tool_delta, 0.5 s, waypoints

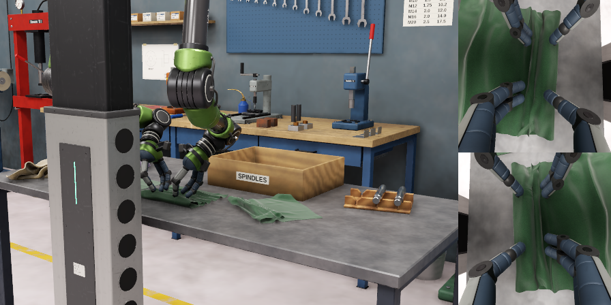R -145 424 1716, -42 90 15, 59 14 79, 30, tips 0 -23 145, 12 24 146, -12 23 147. L -224 424 1780, 26 90 -36, -59 -14 -79, 29, tips 0 23 145, 12 -23 147, -12 -23 147. Base. Camera 458, 0 17 99, 100 0 0

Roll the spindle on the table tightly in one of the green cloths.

R500492502500500500502t500499500i500500500m500500500 L499508502500500500501t500500501i500500500m500500500 B500500500
